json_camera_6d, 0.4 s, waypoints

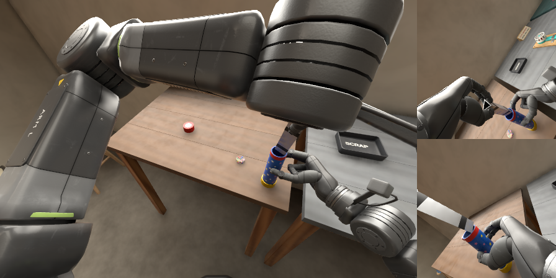R 189 69 456, -88 -8 46, 39 -69 61, 33, tips 16 22 124, 24 70 125, 7 70 125, -10 43 56, -22 42 51. L 168 -29 308, 10 42 90, -68 69 -24, 11, tips 15 -32 124, 24 -56 125, 6 -60 125, -10 -42 58, -21 -41 53. Base. Head 23 36. Camera 483, -7 -70 -71
{"right": {"position": [0.189, 0.069, 0.456], "rotation": [-0.270, -0.720, -0.639, 0.386, -0.689, 0.613], "gripper": 0.033, "thumb": [0.016, 0.022, 0.124], "index": [0.024, 0.070, 0.125], "middle": [0.007, 0.070, 0.125], "ring": [-0.010, 0.043, 0.056], "little": [-0.022, 0.042, 0.051]}, "left": {"position": [0.168, -0.029, 0.308], "rotation": [0.729, 0.587, -0.351, -0.677, 0.695, -0.244], "gripper": 0.011, "thumb": [0.015, -0.032, 0.124], "index": [0.024, -0.056, 0.125], "middle": [0.006, -0.060, 0.125], "ring": [-0.010, -0.042, 0.058], "little": [-0.021, -0.041, 0.053]}, "base": [0.000, 0.000, 0.000], "head": [0.398, 0.631]}

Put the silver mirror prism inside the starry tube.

{"right": {"position": [0.188, 0.071, 0.458], "rotation": [-0.273, -0.723, -0.634, 0.386, -0.686, 0.617], "gripper": 0.018, "thumb": [0.015, 0.036, 0.121], "index": [0.023, 0.062, 0.124], "middle": [0.006, 0.062, 0.123], "ring": [-0.010, 0.043, 0.056], "little": [-0.022, 0.042, 0.051]}, "left": {"position": [0.153, -0.037, 0.317], "rotation": [0.726, 0.504, -0.469, -0.657, 0.709, -0.256], "gripper": 0.000, "thumb": [0.016, -0.038, 0.123], "index": [0.023, -0.053, 0.124], "middle": [0.006, -0.057, 0.124], "ring": [-0.010, -0.042, 0.058], "little": [-0.021, -0.041, 0.053]}, "base": [0.000, 0.000, 0.000], "head": [0.398, 0.631]}
